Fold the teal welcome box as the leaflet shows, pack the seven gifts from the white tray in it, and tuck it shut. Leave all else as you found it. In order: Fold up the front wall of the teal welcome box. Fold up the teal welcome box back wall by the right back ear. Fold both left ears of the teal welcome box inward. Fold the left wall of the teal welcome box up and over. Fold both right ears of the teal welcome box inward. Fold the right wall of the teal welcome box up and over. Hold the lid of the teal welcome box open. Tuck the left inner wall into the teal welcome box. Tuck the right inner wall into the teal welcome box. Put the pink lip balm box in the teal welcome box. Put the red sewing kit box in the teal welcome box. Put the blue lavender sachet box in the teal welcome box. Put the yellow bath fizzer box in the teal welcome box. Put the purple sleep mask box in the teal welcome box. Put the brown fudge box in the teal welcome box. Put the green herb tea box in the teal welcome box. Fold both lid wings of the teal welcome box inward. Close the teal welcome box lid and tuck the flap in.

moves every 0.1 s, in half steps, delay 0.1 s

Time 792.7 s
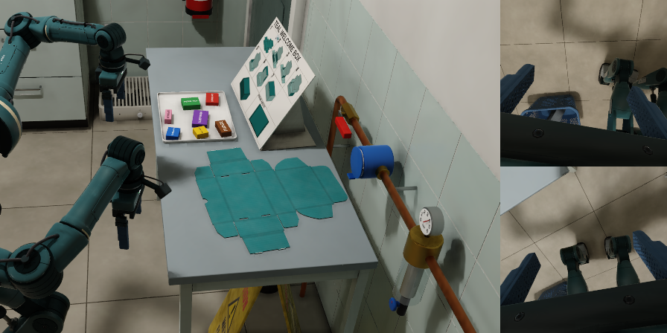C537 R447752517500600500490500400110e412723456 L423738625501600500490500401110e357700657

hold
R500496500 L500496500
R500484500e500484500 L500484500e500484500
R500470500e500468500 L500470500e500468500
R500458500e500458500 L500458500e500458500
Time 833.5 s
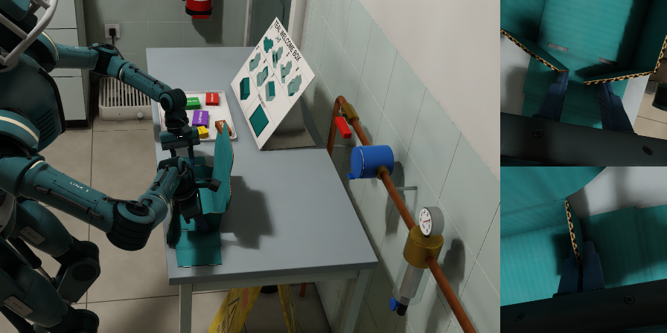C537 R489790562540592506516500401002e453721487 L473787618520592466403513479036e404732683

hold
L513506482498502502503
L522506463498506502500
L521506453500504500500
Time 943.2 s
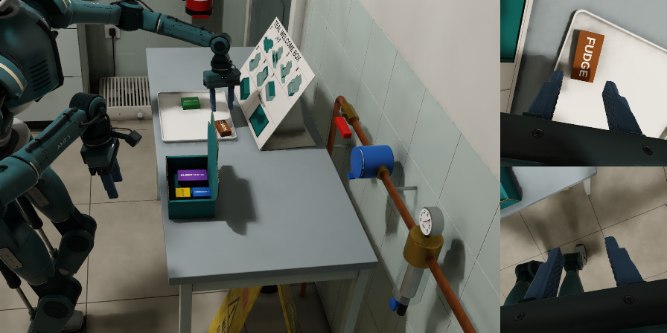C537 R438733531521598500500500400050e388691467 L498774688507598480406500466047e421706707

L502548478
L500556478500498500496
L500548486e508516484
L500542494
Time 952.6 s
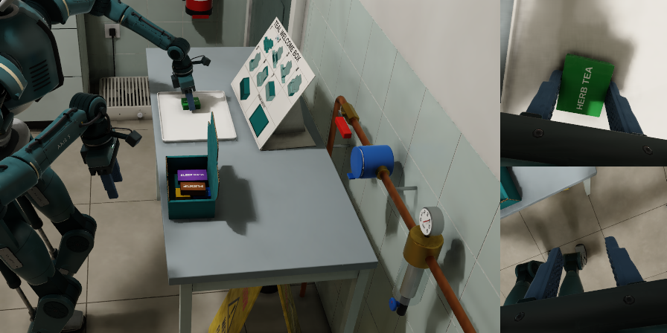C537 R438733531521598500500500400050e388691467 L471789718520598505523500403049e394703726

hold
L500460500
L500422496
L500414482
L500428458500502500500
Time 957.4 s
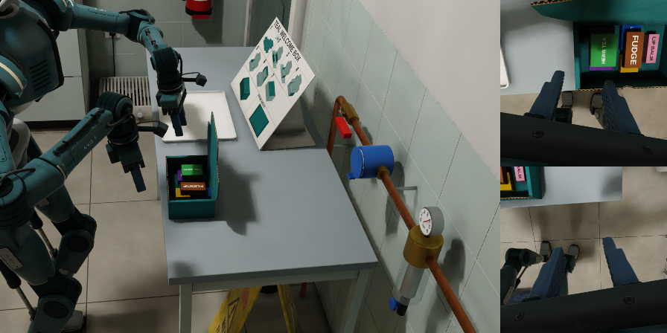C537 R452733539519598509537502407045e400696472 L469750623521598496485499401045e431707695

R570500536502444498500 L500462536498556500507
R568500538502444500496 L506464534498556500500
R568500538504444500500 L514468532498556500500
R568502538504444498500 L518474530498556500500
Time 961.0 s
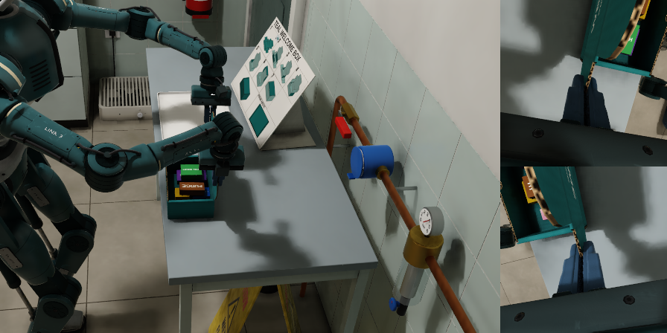C537 R496757571493596526599504513002e436706516 L489757631500597474401496487002e432706693

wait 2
R494500500498520500500 L494500498500480500500
R488500500498540498500 L488498496502460498500
R484500500498548498500 L486498494502454498500
R484500502498548498500e486504472 L486500494502454498500
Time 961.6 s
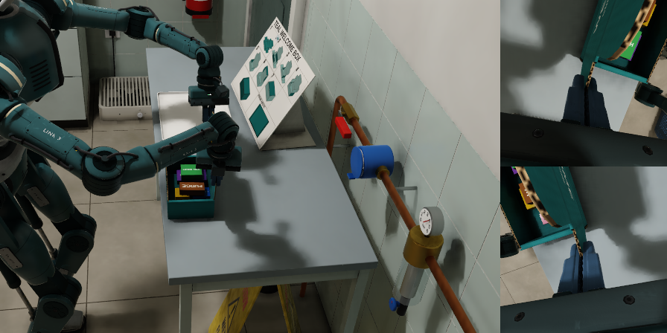C537 R495757571498597526600503498002e435708512 L488757631504597475404497473002e430706695

R486500504498548498500e488502476 L486500494500452498500
R486500506498548498500e490504482 L486500492500452498500
R486500506500548500500 L488500490500452500500
R486500506500548500500 L490500488500452500500
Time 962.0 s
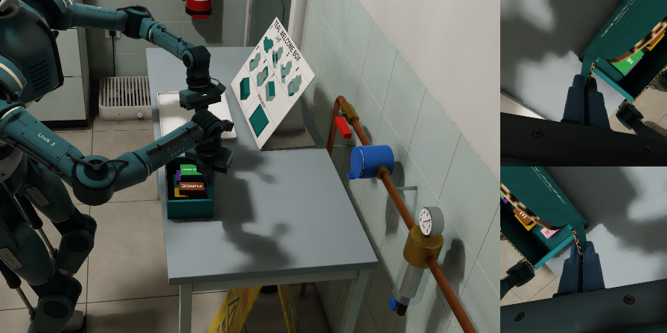C537 R491757571509597524593501462002e431709507 L485757630514597479419499441002e428707698

R488500508500548498500 L490500488500452498500
R490500510500548498500 L490500488500452498500e506502490
R490500510500546500500 L492500486500454498500
R490502512500546500500 L494500486500454498500
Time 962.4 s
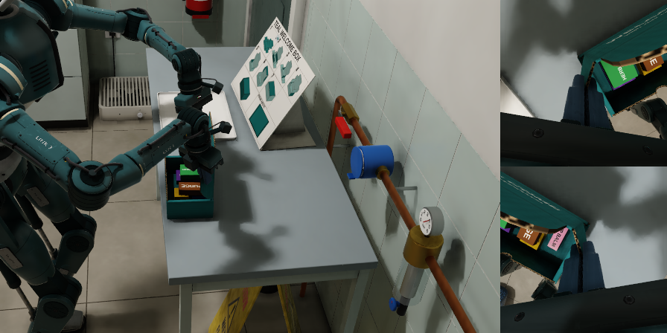C537 R489757572518596519573500432002e430711505 L483757627522596486446500416002e428708697

R490502514500548500500 L494500486500452498500
R490500514500548500500 L496500484500452498500
R492502514500546500500 L496500484498454498500
R494502516500546498500 L498500484498454498500
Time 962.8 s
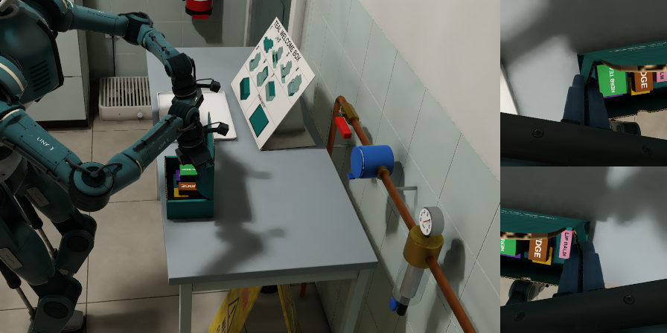C537 R487757575525596512544500410002e430713507 L482757625527596495480501402002e430710693

R494502516500546498500 L498500484498454498500
R494502516502544498500 L498500484498456496500
R488506512504530488500e496510504 L492504486500468486500e504506484
R482512506504516474500 L486510488502484474500
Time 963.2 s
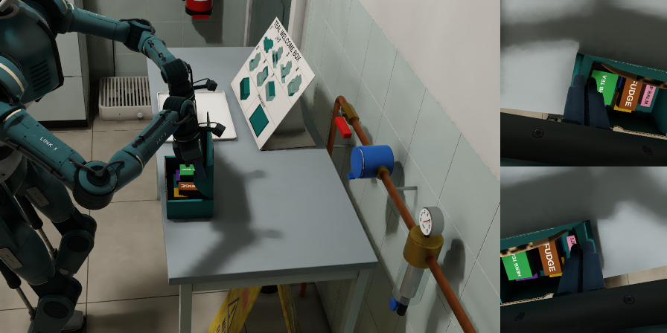C537 R486757577530595503510500400002e431715511 L481757622529596504515500401002e432713687

R476518502504504464500 L478514490504496464500
R474522500504498458500 L474520492506502458500
R474526500504496454500 L474522492506504454500
R474530500504496454500 L474526492506504454500
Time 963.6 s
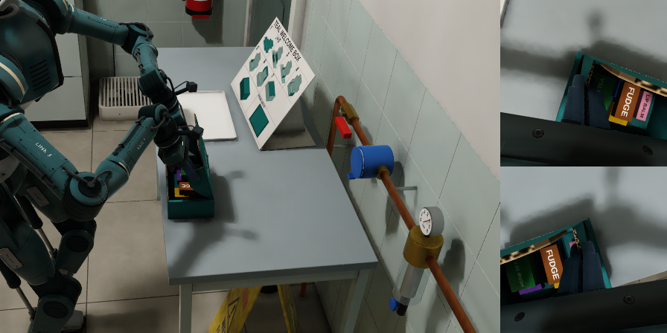C537 R481760577554584504502503400002e425720505 L477760621553584510523497403002e429717688

R476532500504498454500 L476528492506504454500
R478534500504498456500e456538486 L478528492506502456500e484532490
R482534500502498456500e458536492 L482530492506502456500e486532484
R484534502502498458500e460538500 L486530494506502458500e486534482
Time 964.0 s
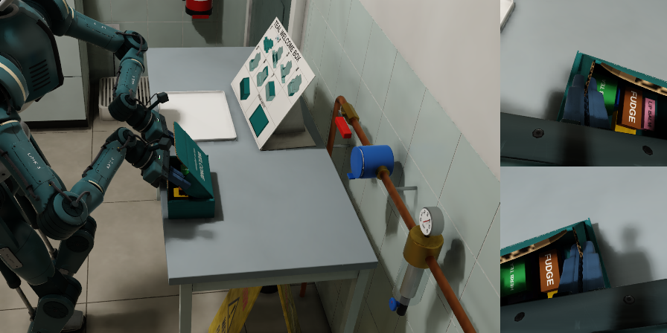C537 R477765577580560508505507400002e414728499 L472766621579560513521495402002e425724688

R488524502500498474500 L488520494504504474500
R494512504
hold
hold
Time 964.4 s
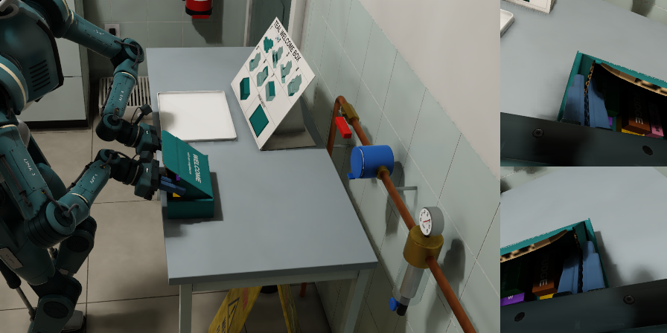C537 R474769576591542509506508400002e408734499 L470770621590542514519493402002e423729685

R500506504498498502522
hold
hold
hold
hold
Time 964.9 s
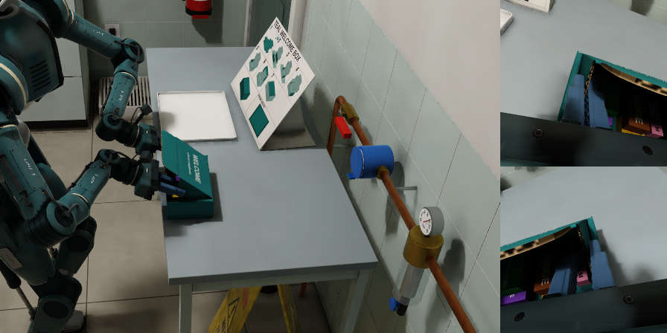C537 R474770577590542510507507401020e408734499 L470770620590542514518493402002e423729685

hold
R494498496500500500504
R480492492
R464484490
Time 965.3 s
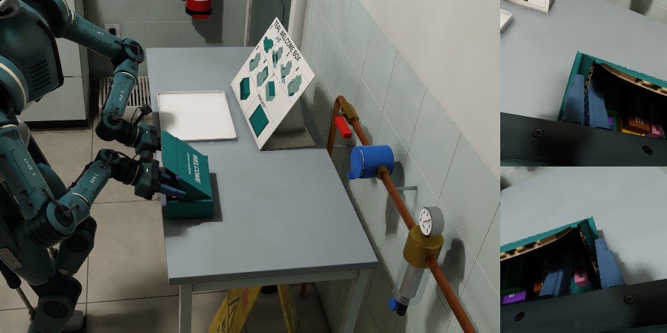C537 R474769577590542510507507401028e408734499 L470770620590542514518493402002e423729685

R450476492
R460476472492490506506e488470460
R488480436476472514500e488418418
R508482428466458520510e488392410
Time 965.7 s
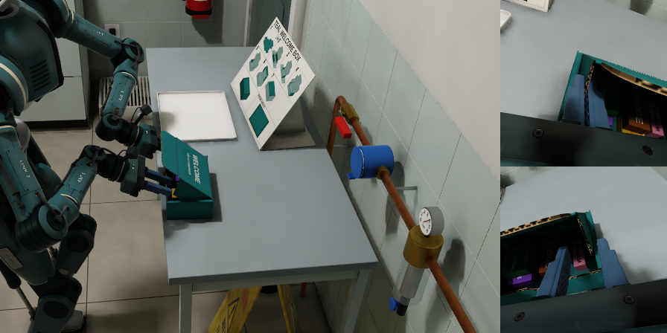C537 R465765573589544511510505401034e404731493 L470770620590542513518493402002e423729685

R510484454464450524500e498396434
R508484484464448526512
R504486496462450526500
R502488500462450526513
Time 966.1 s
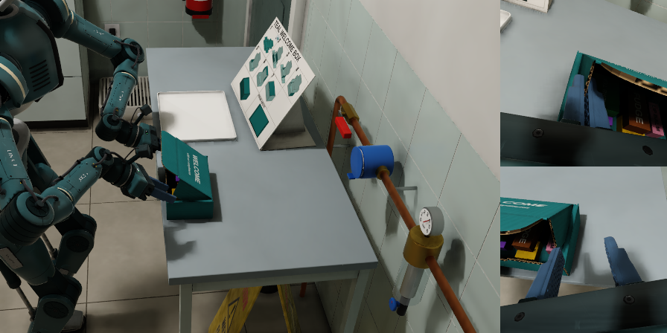C537 R466762563573563526545484412053e404710479 L470770620590542513518494402002e423729685

R502486504462448526500
R500486506462448526513
R498486508460448526500
R498488510460448526512
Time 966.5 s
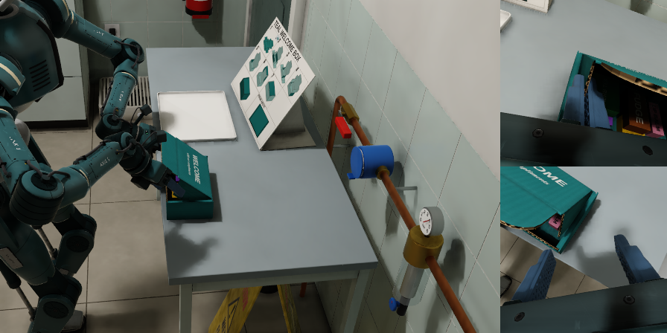C537 R467758563549582529577474442075e412697480 L470770620590542513518494402002e423729685

R496490512462448526500
R494488526464452524512e562460558
R492486554470458520500
R490488580474466516510
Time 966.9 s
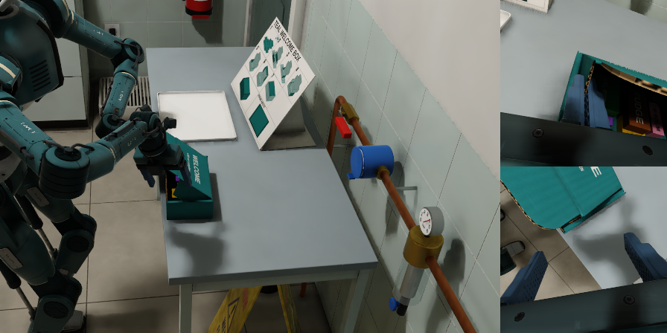C537 R466756567524596517596479483096e425687490 L470770620590542513518494402002e423729685

R486494596480474512500
R486506594484480510504
R484522580488484508500
R488538554492490504500
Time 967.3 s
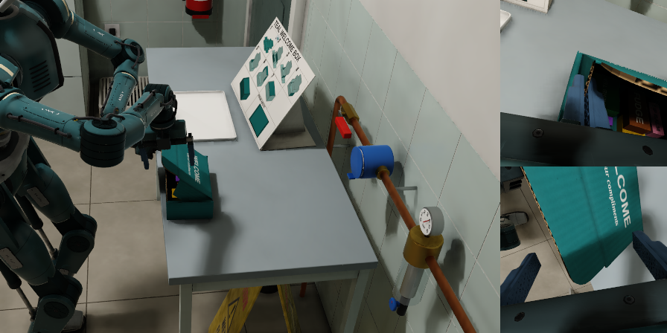C537 R463755586511599504599488507110e439686512 L470770620590542513518494402002e423729685

R492548522496494502500
R496542504e502516512 L500502500498500502522
hold
R498504500
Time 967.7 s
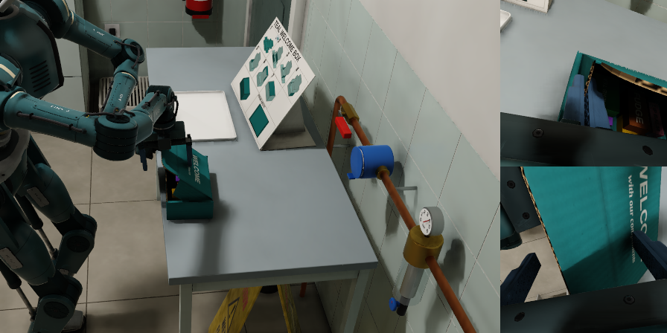C537 R461763593509600501599491513110e441690521 L470770620590542513518493402003e423729685

L502500500500500500500
hold
hold
L492496502500500500504
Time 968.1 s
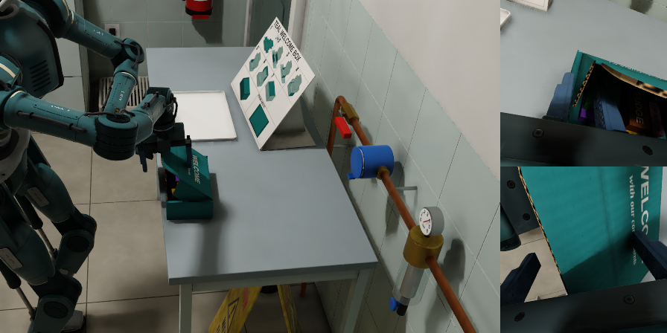C537 R461764593509600501599491513110e441690521 L470770620590542513518493402024e423729685

L478490502
L462482500
L448476496
L452480510496502506504e494496516
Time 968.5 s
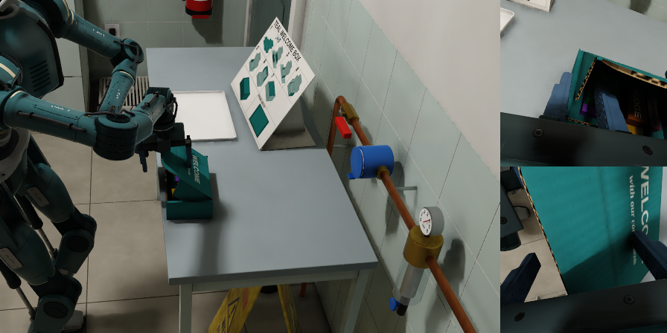C537 R461764593509600501599491513110e441690521 L466768620590542513517493402028e422730686

L472488536490506518500e488470558
R500502500 L488494558486510526503
L492496564484512528500
L494496550486510520500
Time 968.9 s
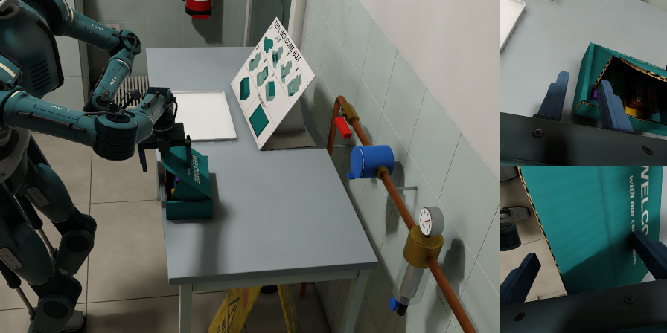C537 R461764593509600501599491513110e441690521 L458765627584553506514489402035e419725697

L496496522492504510500
hold
hold
hold
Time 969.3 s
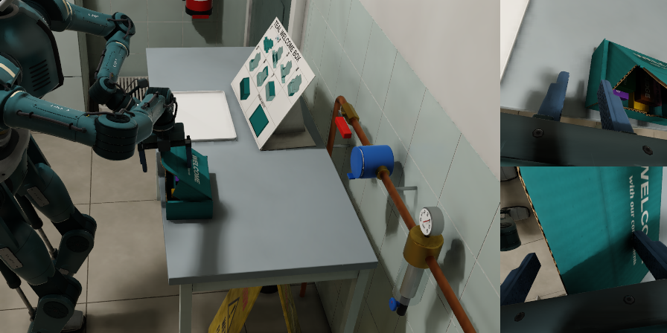C537 R461764593509600501599491513110e441690521 L457764633579561499511483402035e413718708

L540506502490508520507
R498502498 L578510504480518538514e504432536
R492508496500502502500 L590504506474520544500e508424532
R486514492500504502500 L586502504474520546513
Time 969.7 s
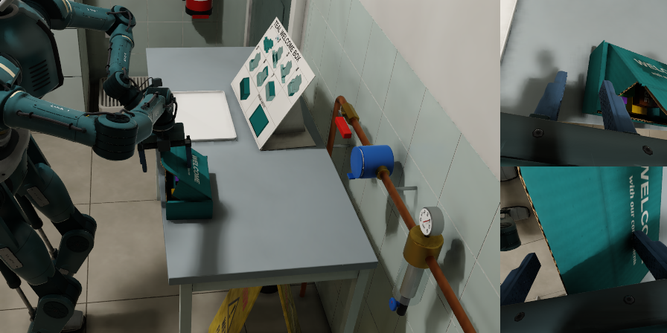C537 R461764593509600501599490513110e441690521 L466765633569571490508478403044e414712711

R484520490 L582498500474518544500
R486522494 L578498498474516540503e528480482
R488522496 L570502482474516538500e536504464
R490524498 L560508458476516536500
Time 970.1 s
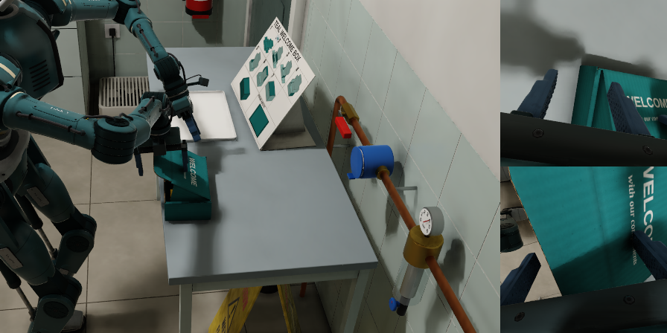C537 R458767591509600501599491511110e441691519 L484765634541585467505462408060e419702711

R492526498 L546512434480514530500
R494524498 L530518418484512524500
R494522498 L520522410488510522500
R496522498 L516522408490508520500
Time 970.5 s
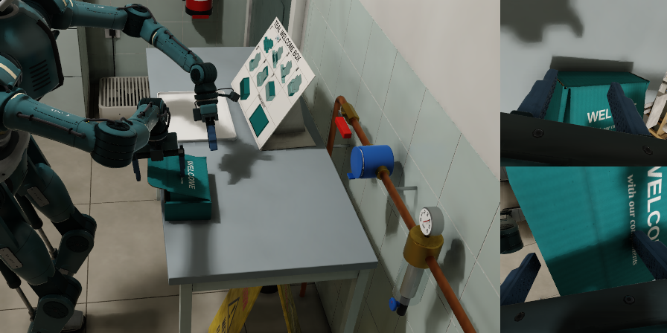C537 R457771591509600501599491511110e441694520 L494768621516585450506449414060e429707696

R498520498 L514526414490508518500
R498520498 L512536426490506514500
R504516500498500504500 L504548448494504510500
R514508500 L496558476e500522458
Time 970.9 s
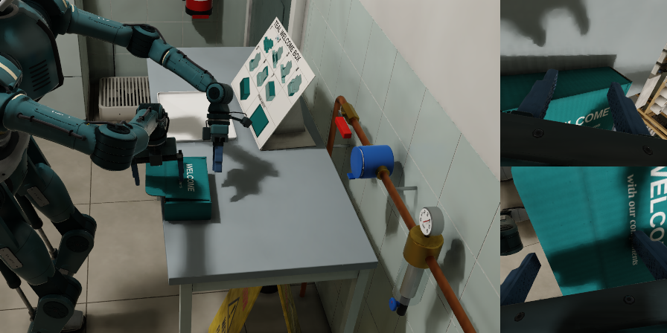C537 R456775591509600501599491511110e440696520 L497774602501582443509443418060e436713675

R516502502500502504500 L490546494e494516490
R508500502 L482522500e492510514
L484504500e494504518
R502500500 Le496500510
